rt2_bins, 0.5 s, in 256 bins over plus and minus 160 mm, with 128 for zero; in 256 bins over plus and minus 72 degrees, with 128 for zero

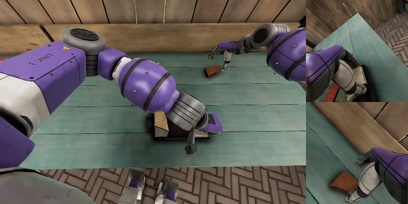R 683 -170 66, 2 1 -100, 83 56 2, 81, tips 16 -1 124, 23 94 125, 7 94 125, -10 41 66. L 317 -128 33, 3 -1 -100, -37 93 -2, 50, tips 16 -13 125, 24 -77 125, 7 -78 126, -10 -42 56. Base. Head 15 60. Camera 151 18 476, 48 13 -86, 26 -97 0

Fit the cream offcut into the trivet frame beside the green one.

0 128 128 128 128 128 128 40 128 128 128 128 128 128 128 128 128 128 128 128 128 128 127 128 128 128 108 128 141 129 128 121 129 128 120 129 128 128 128 128 128 128 128 128
